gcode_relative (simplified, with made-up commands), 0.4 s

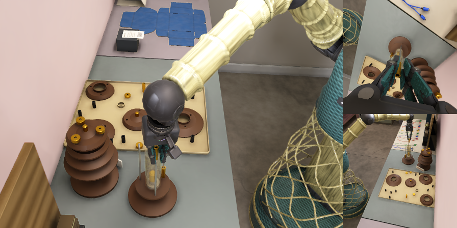R 926 -58 1105, -6 -21 -98, 95 -30 0, 13. Base. Camera 1189 420 1765, -39 -62 -69, -87 49 5

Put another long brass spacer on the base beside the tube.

G91 G1 X-0.1 Y0.0 Z-7.0 A0.0 B0.0 C0.0 S8.9
